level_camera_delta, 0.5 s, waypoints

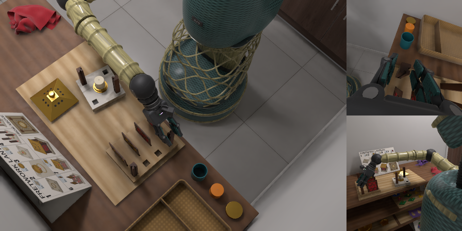R 72 1379 487, 46 74 -49, -73 0 -68, 42. Camera 1506, 5 92 38, 100 -6 0

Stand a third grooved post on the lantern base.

R502508500500500499467
